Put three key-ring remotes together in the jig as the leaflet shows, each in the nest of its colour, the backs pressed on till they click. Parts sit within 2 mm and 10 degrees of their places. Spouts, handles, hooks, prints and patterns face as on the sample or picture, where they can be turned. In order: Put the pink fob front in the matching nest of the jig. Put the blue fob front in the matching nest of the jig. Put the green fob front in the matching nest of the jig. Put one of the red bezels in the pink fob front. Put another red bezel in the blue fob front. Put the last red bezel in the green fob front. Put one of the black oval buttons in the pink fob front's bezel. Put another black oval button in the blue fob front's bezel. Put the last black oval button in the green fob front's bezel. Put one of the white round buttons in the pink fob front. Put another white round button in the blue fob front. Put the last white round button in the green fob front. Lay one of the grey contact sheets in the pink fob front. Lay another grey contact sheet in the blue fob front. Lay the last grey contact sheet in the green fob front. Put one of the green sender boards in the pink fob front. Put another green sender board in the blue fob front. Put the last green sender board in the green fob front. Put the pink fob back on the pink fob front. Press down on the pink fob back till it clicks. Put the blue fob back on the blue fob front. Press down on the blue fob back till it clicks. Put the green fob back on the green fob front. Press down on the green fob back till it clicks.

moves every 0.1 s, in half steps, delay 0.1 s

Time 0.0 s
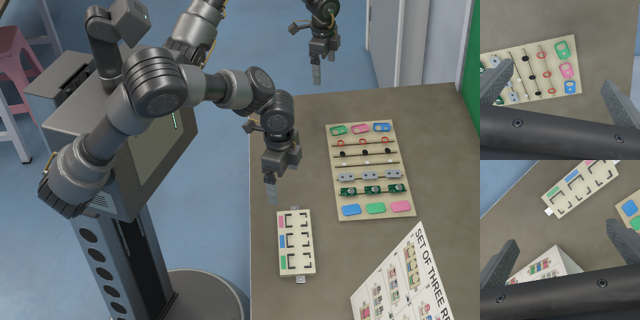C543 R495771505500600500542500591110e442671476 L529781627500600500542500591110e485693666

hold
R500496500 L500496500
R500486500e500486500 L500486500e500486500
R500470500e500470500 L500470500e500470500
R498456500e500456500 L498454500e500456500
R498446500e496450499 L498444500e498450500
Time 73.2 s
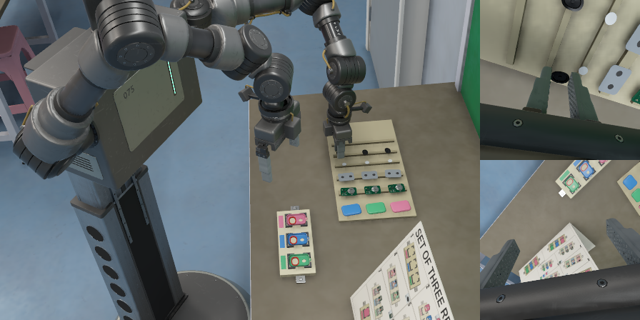C543 R495739491500600500551500586110e439639468 L535832592500600499513499401023e526724640

L443496412500506500500
L439500409500506500500e531518415
L437500407500506500500
L437500407500506500500
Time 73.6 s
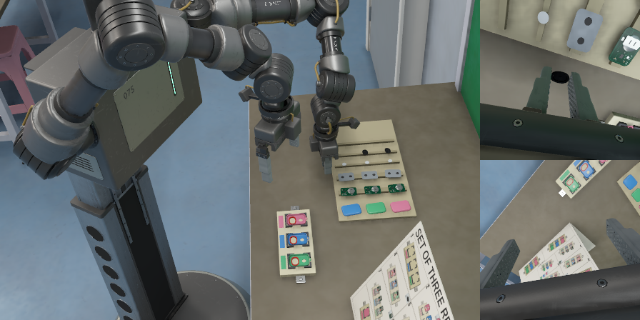C543 R495740491500600500551500586110e439639468 L524832575500600500509499400023e531727628

L437500407500506500500
L439500409500506500500
L439498407500506500500
L441500412500506502500e503514383
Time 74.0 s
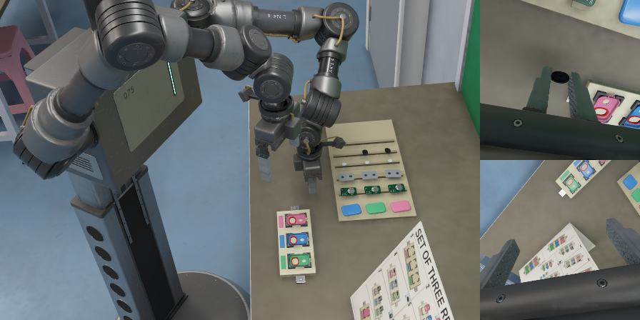C543 R495739491500600500551500586110e439639468 L512832557501600500505499400023e536732607

L443500414500506502500e495514384
L451502427500506500500
L458504438
L471510458500502500500
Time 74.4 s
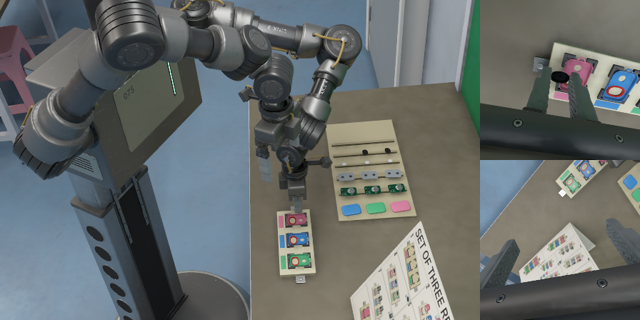C543 R495739490500600500551500586110e439639468 L501832541500600500501500400023e535735586

L483514476500502500500
L491518489
L497518496
L500514500
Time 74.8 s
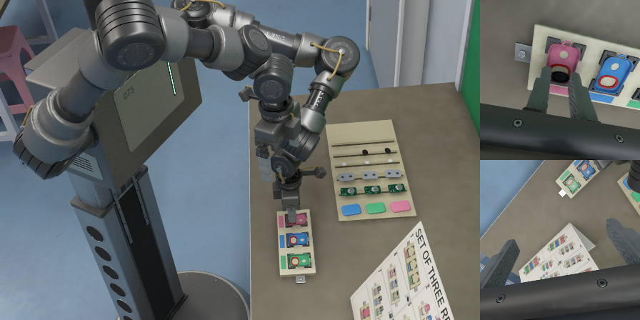C543 R495739491500600500551500586110e439639468 L498835536500600500500500400023e533739578

L500508500
L500504500
hold
hold
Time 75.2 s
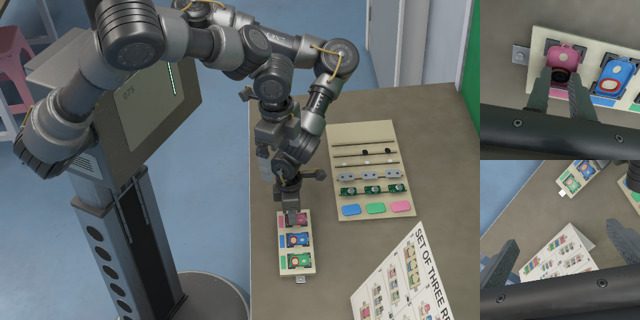C543 R495739491500600500551500586110e439639468 L498836536500600500500500400023e533740578

hold
L500500500500500500505
hold
hold
hold
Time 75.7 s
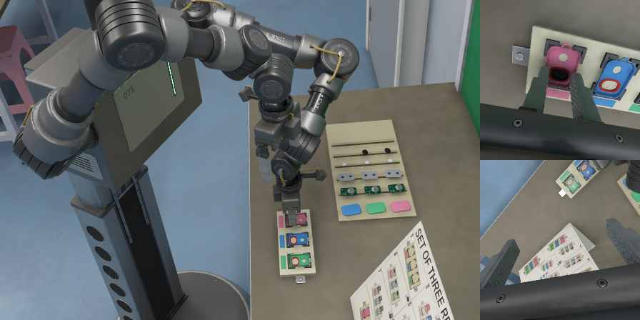C543 R495739491500600500551500586110e439639468 L498837536500600500500500400028e533740578

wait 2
L498494500
L500488502
L507482509
L518480518500500500503
L536482537
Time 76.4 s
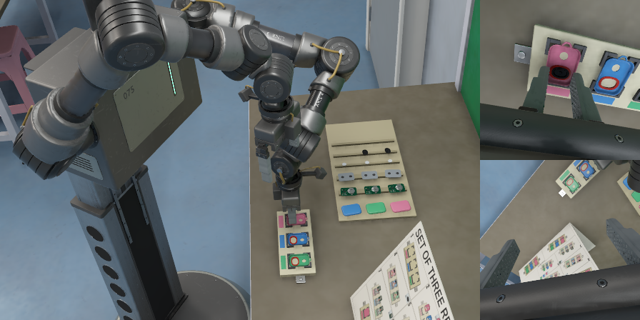C543 R495739491500600500551500586110e439639468 L498835536500600500500500400028e533739579

L551484555
L563492571
L571496578e507472598
L575500578
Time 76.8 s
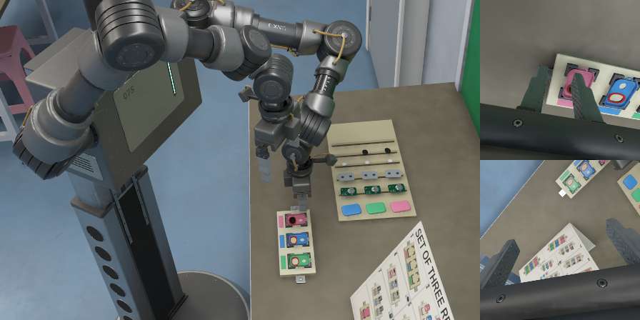C543 R495739491500600500551500586110e439639468 L508832546500600500499500400031e536735592

L576500579
L574500580
L574500580
L574500580
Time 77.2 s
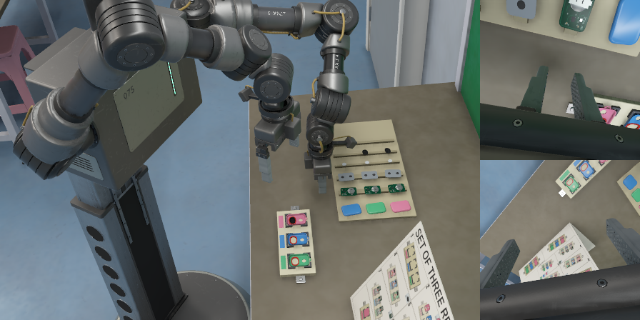C543 R495739491500600500551500586110e439639468 L522832562500600500500500400031e536730612

L574500580e485474567
L576498581e484476560
L575498578
L573500578
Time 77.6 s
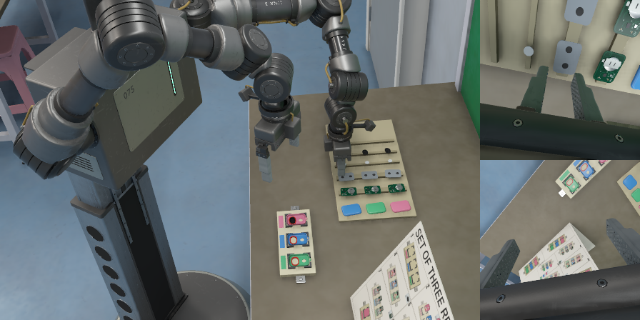C543 R495739491500600500551500586110e439639468 L537832577500600499499499400031e533725626

L569500574
L560502564
L550502553
L534504537
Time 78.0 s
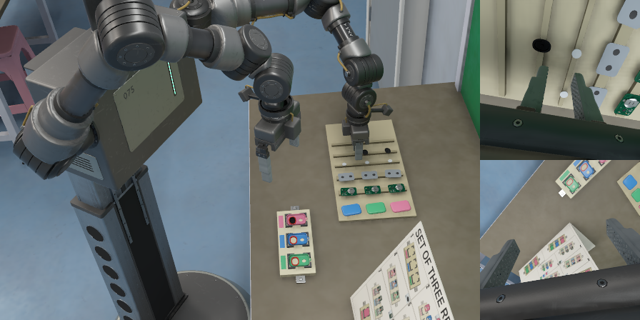C543 R495739491500600500551500586110e439639468 L551832592500600499500499400031e529723635

L521504523
L509504511
L504504503
L500502500
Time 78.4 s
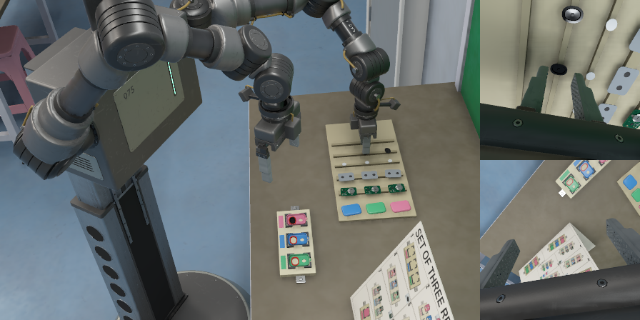C543 R495739491500600500551500586110e439639468 L556833597500600499500499400031e529724636

hold
hold
L500506500500498500500
L500514502
L500518502500498500500
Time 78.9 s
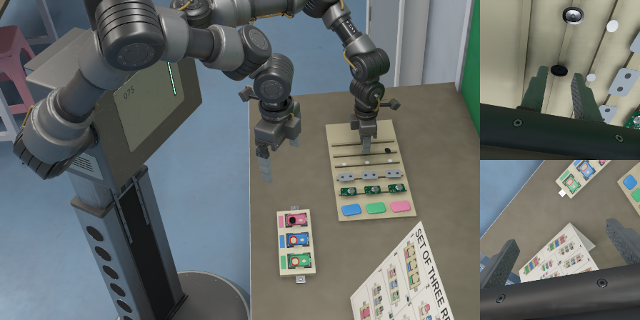C543 R495739491500600500551500586110e439639468 L556833597500600499500499400031e529724636

L500518502
L500514498
hold
hold
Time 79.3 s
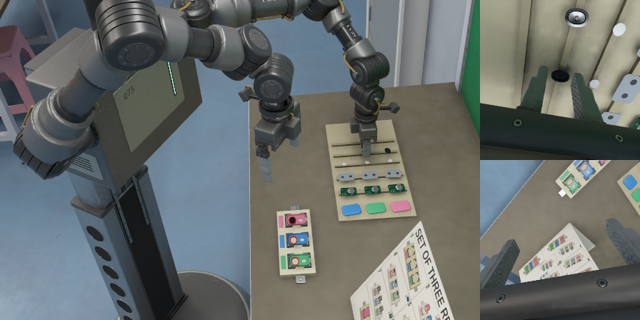C543 R495739491500600500551500586110e439639468 L556837598500600499501499400031e529726635

L500500500
L500500500500500500490
hold
hold
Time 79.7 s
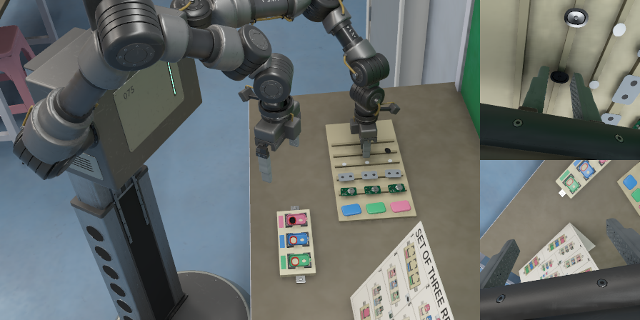C543 R495739491500600500551500586110e439639468 L556837598500600499501499400023e529726635

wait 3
L498494500
L498488498
L493480491
L484476480
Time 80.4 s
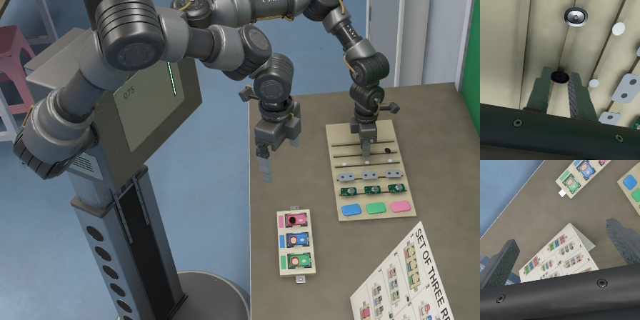C543 R495739491500600500551500586110e439639468 L556836598500600499501499400022e529726635

L469476458e507488489
L454482437e514492474
L442490420
L437496413
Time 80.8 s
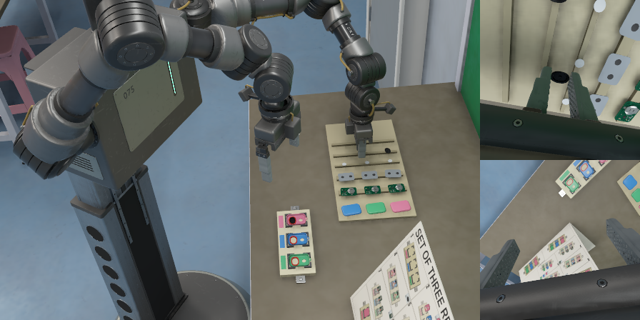C543 R495739491500600500551500586110e439639468 L551832590500600499501499400022e530724633

L433500409
L433500409
L433500409
L431500408e519514414
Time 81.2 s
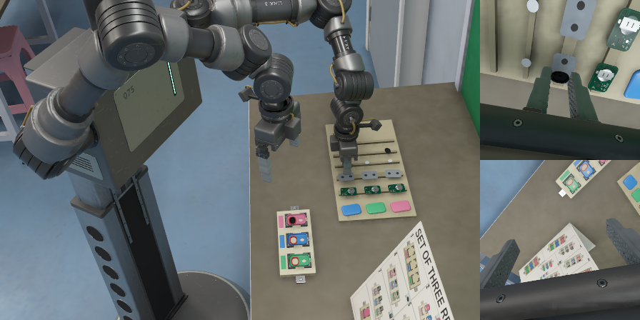C543 R495739491500600500551500586110e439639468 L538832573500600500501500400022e533726623

L431500408
L433500409
L433500409
L435500411
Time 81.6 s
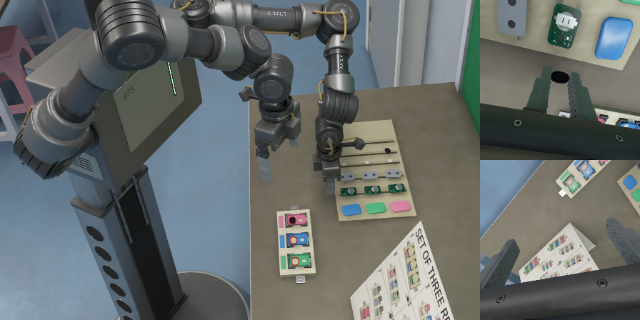C543 R495739491500600500551500586110e439639468 L524832555500600500501500400022e537730605

L433498411
L431500408
L435500411e484514393
L438500415e477510394
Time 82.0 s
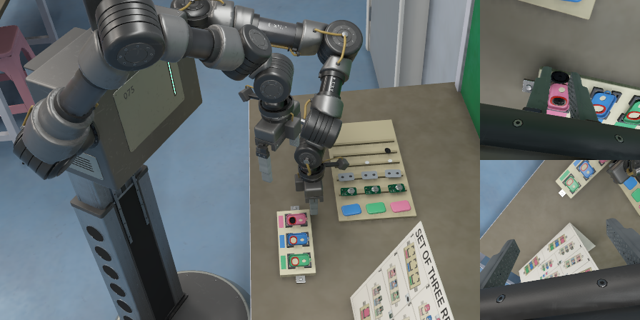C543 R495739491500600500551500586110e439639468 L511832537500600500501500400022e536734585

L447500427
L455504442
L469510460
L481514473
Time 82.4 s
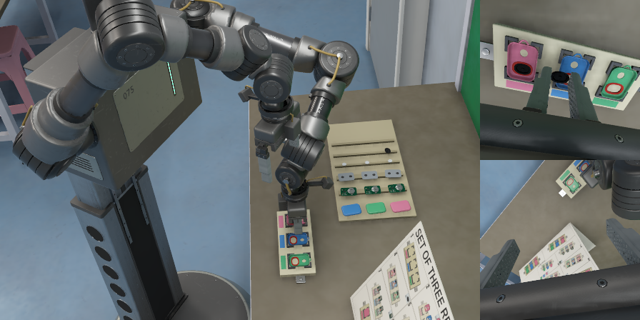C543 R495739490500600500551500586110e439639468 L501832522500600500501500400022e531737567

L492518487
L497518496
L500514500
L500510500
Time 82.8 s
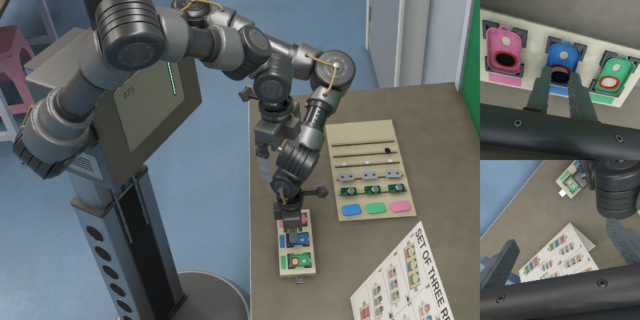C543 R495739491500600500551500586110e439639468 L498835519500600500501500400022e529739563

hold
hold
hold
L500500500500500500506
hold
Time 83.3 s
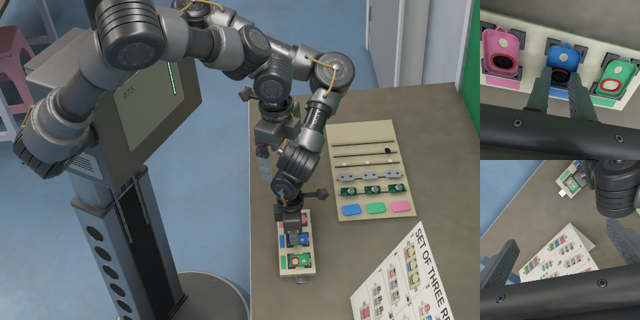C543 R495739491500600500551500586110e439639468 L498837519500600500501500400022e529740564

hold
hold
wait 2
L500494500
L500488502
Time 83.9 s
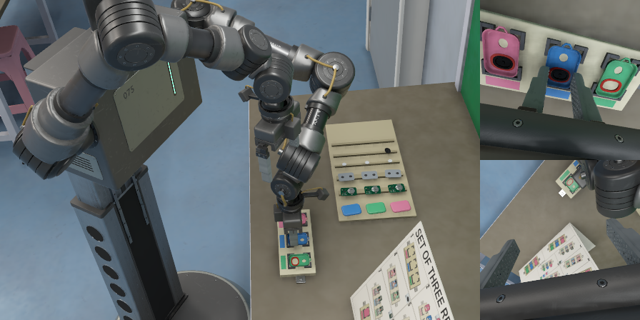C543 R495739491500600500551500586110e439639468 L498837519500600500501500400028e529740564

L507482509
L518480518500500500503
L536480537
L551484555500498500500
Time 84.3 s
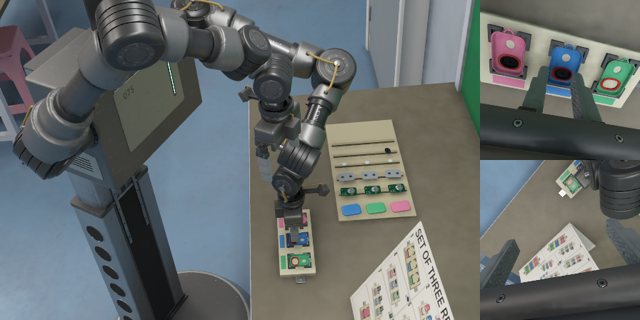C543 R495739491500600500551500586110e439639468 L499834520500600500501500400028e530738566

L567492571500496500500
L575498578500496500500
L578500583500496500500e518476593
L576500583500496500500
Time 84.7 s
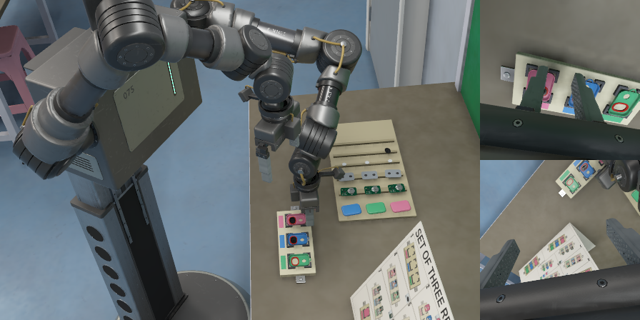C543 R495739491500600500551500586110e439639468 L511832533500600499503499400031e535735582

L576498581500496500500
L576500583502496500500
L576500583500496500500
L578500583500496500500
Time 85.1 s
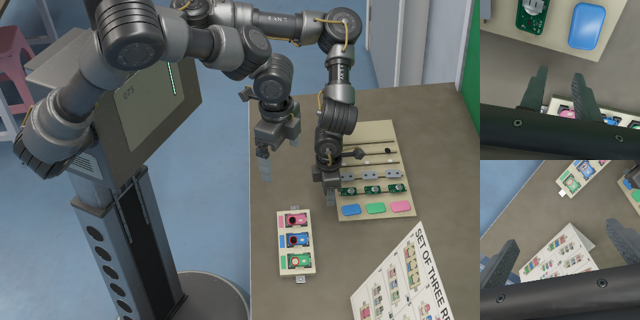C543 R495739491500600500551500586110e439639468 L527832549500600500505500400031e537730600

L578500581500496500500
L578498581
L576500581500496498500e491480557
L576500581500496498500
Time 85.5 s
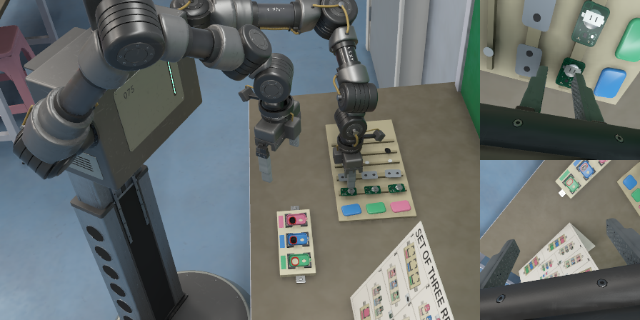C543 R495739491500600500551500586110e439639468 L542832565499600500508500400031e535727615

L576500583500496500500
L576498583500496500500
L573498578500496500500
L571500574
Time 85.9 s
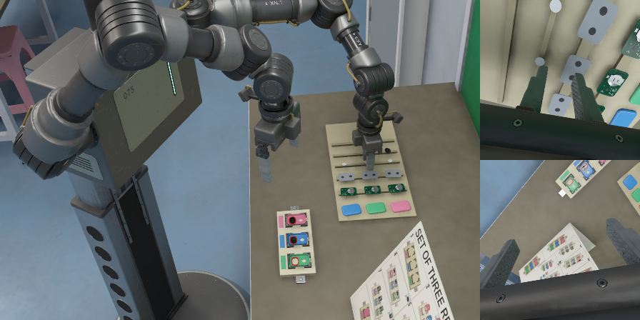C543 R495739491500600500551500586110e439639468 L557832581500600499510500401031e533725624

L562502565500496498500
L550504553
L536504537
L521504525
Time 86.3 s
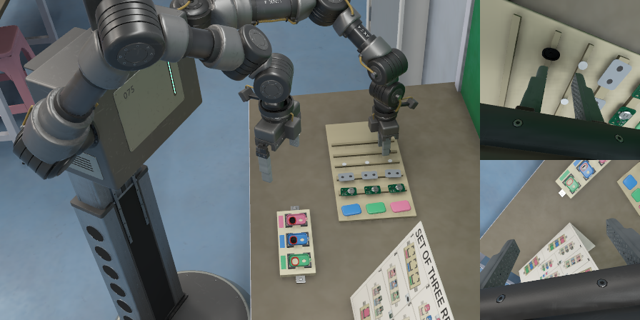C543 R495739491500600500551500586110e439639468 L570832594500600499513499401031e532725626

L509504511
L503504504
hold
hold
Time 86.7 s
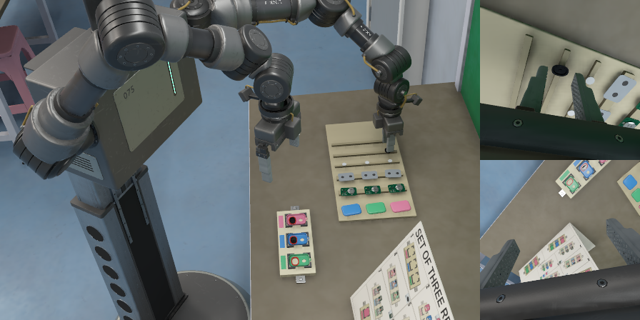C543 R495739491500600500551500586110e439639468 L573833598500600499513499401031e532726626

hold
L498506500
L498514500
L500518500
L500518500
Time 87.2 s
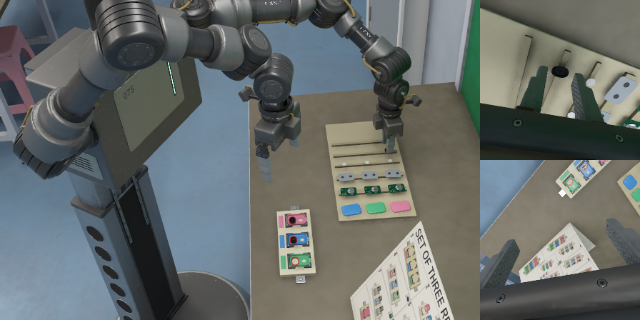C543 R495739491500600500551500586110e439639468 L573834598500600500513499401031e532727626

L500514500
hold
L500502500
hold
